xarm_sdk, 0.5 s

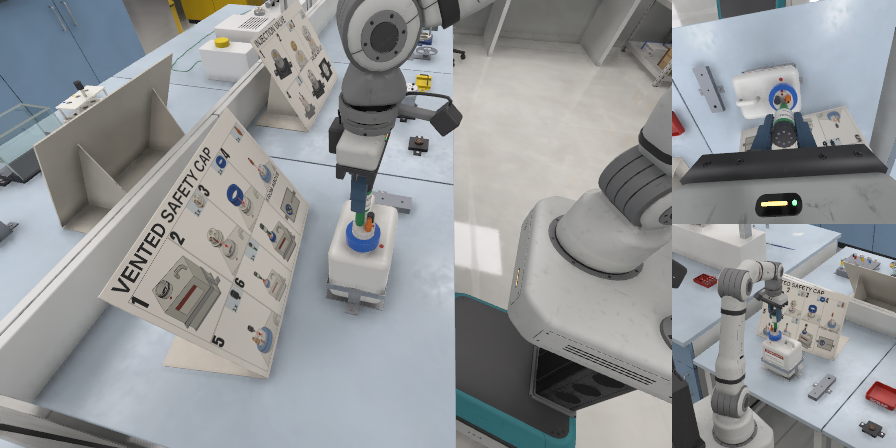R 464 259 262, 0 0 -100, -18 98 0, 28. Base. Camera 344 571 582, 30 -58 -76, -89 -46 0
arm.set_servo_cartesian([463.8, 259.0, 261.5, 179.9, 0.1, -169.4])
arm.set_gripper_position(215)
base.move(0.0, 0.0, 0.0)

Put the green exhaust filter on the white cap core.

arm.set_servo_cartesian([462.0, 259.2, 259.3, 179.9, 0.1, -233.3])
arm.set_gripper_position(3)
base.move(0.2, 0.0, 0.0)
